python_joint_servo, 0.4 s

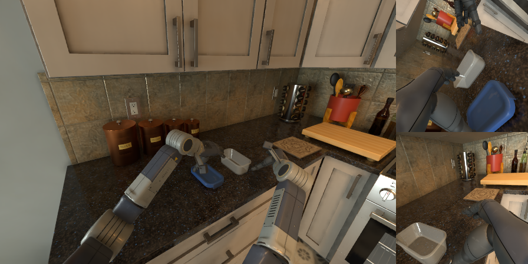R joints -38 65 57 74 -22 -47 19, 749 -106 118, 60 49 -63, 77 -58 27, 96, tips 15 -12 123, 21 102 125, 4 106 125, -13 107 121, -28 105 102. L joints 18 67 -40 70 -137 68 152, 701 111 104, 43 11 -90, -63 74 -21, 96, tips 17 25 118, 22 -118 119, 4 -117 124, -13 -115 119, -29 -107 101. Torso joints 525. Camera 125 23 505, 89 21 -41, 23 -97 0
right.servo_j([-0.656, 1.130, 0.992, 1.291, -0.386, -0.827, 0.326])
right.gripper.move(0.096)
right.move_thumb(0.015, -0.012, 0.123)
right.move_index(0.021, 0.102, 0.125)
right.move_middle(0.004, 0.106, 0.125)
right.move_ring(-0.013, 0.107, 0.121)
right.move_little(-0.028, 0.105, 0.102)
left.servo_j([0.312, 1.176, -0.690, 1.220, -2.388, 1.194, 2.650])
left.gripper.move(0.096)
left.move_thumb(0.017, 0.025, 0.118)
left.move_index(0.022, -0.118, 0.119)
left.move_middle(0.004, -0.117, 0.124)
left.move_ring(-0.013, -0.115, 0.119)
left.move_little(-0.029, -0.107, 0.101)
torso.move(0.525)

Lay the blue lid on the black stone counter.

right.servo_j([-0.655, 1.130, 0.992, 1.289, -0.387, -0.825, 0.326])
right.move_index(0.021, 0.106, 0.124)
left.servo_j([0.374, 1.101, -0.684, 1.417, -2.459, 1.115, 2.673])
left.move_thumb(0.017, 0.026, 0.117)
left.move_little(-0.030, -0.109, 0.100)
